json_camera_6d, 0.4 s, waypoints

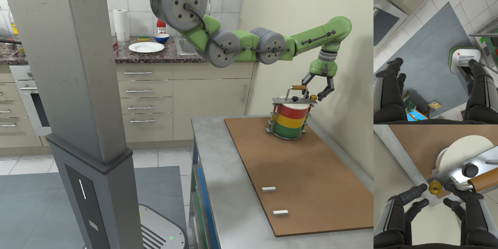R 519 -122 999, -3 83 56, -92 -23 30, 33, tips 18 -24 147, 18 24 146, -18 24 146, -18 -23 146. L -462 -338 1261, -3 83 56, 83 33 -44, 126, tips 18 74 147, 18 -74 147, -18 -74 147, -18 74 147. Base. Camera 629, 3 -83 -56
{"right": {"position": [0.519, -0.122, 0.999], "rotation": [-0.380, 0.508, -0.773, -0.925, -0.232, 0.302], "gripper": 0.033, "thumb": [0.018, -0.024, 0.147], "index": [0.018, 0.024, 0.146], "middle": [-0.018, 0.024, 0.146], "ring": [-0.018, -0.023, 0.146]}, "left": {"position": [-0.462, -0.338, 1.261], "rotation": [0.551, -0.450, 0.703, 0.834, 0.328, -0.444], "gripper": 0.126, "thumb": [0.018, 0.074, 0.147], "index": [0.018, -0.074, 0.147], "middle": [-0.018, -0.074, 0.147], "ring": [-0.018, 0.074, 0.147]}, "base": [0.000, 0.000, 0.000]}

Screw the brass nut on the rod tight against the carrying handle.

{"right": {"position": [0.520, -0.122, 1.000], "rotation": [-0.381, 0.505, -0.774, -0.924, -0.235, 0.301], "gripper": 0.027, "thumb": [0.019, -0.020, 0.147], "index": [0.018, 0.019, 0.146], "middle": [-0.018, 0.020, 0.146], "ring": [-0.018, -0.020, 0.146]}, "left": {"position": [-0.462, -0.338, 1.261], "rotation": [0.551, -0.451, 0.703, 0.834, 0.327, -0.444], "gripper": 0.126, "thumb": [0.018, 0.074, 0.147], "index": [0.018, -0.074, 0.147], "middle": [-0.018, -0.074, 0.147], "ring": [-0.018, 0.074, 0.147]}, "base": [0.000, 0.000, 0.000]}
